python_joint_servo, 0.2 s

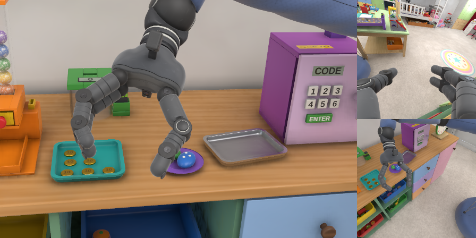R joints -2 81 17 93 -73 40 118, 669 -625 869, 38 74 -55, 92 -36 16, 80, tips 0 -59 177, 15 44 174, -15 44 174. Torso joints 464. Camera 705 -88 1183, -19 -88 -44, -98 19 5
arm.servo_j([-0.036, 1.421, 0.297, 1.620, -1.267, 0.691, 2.066])
arm.gripper.move(0.080)
arm.move_thumb(0.000, -0.059, 0.177)
arm.move_index(0.015, 0.044, 0.174)
arm.move_middle(-0.015, 0.044, 0.174)
torso.move(0.464)

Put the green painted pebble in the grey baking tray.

arm.servo_j([-0.020, 1.543, 0.155, 1.597, -1.186, 0.752, 2.024])
arm.gripper.move(0.060)
arm.move_thumb(0.000, -0.049, 0.177)
arm.move_index(0.015, 0.032, 0.160)
arm.move_middle(-0.015, 0.032, 0.160)
